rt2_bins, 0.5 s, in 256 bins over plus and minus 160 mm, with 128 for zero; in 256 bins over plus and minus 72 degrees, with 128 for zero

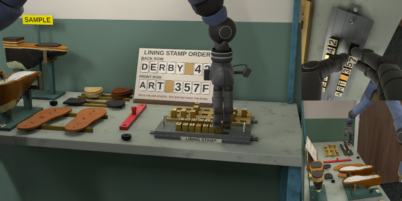R 337 -880 865, 5 -1 -100, -99 -10 -5, 8, tips 0 -18 176, 15 7 177, -15 18 178. Base. Camera -1084 -784 1294, 96 7 -25, 7 -100 -1

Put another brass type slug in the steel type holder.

0 128 128 119 128 128 129 255 128 128 128 128 128 128 128 128 128 128 128 128
